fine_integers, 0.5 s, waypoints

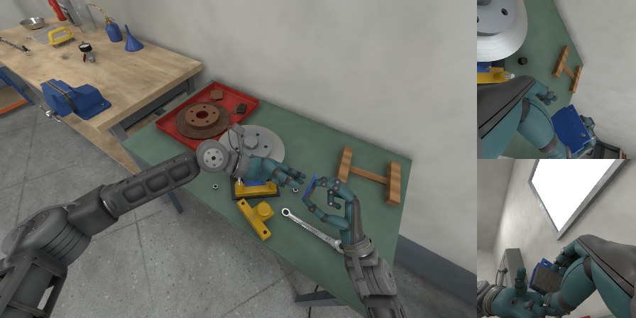R 467 -161 203, 52 85 3, 59 -39 71, 35, tips 15 21 124, 23 71 125, 6 71 125, -10 43 56. L 495 -124 207, -48 -88 1, -63 35 70, 96, tips 15 9 124, 24 -103 125, 6 -104 125, -10 -40 66. Base. Camera 234 6 624, 61 4 -79, 7 -100 0
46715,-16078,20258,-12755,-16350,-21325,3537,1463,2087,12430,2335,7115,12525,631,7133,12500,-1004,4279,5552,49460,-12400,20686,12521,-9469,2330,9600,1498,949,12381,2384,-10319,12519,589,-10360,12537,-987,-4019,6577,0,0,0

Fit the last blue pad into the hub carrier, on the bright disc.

46716,-16135,20313,-12750,-16351,-21332,2044,1863,4687,11630,2259,5785,12204,598,6003,12164,-1002,4283,5545,48093,-14628,20702,12494,-9431,2458,9600,1488,988,12410,2382,-10329,12504,592,-10339,12536,-986,-4020,6607,3,-11,0
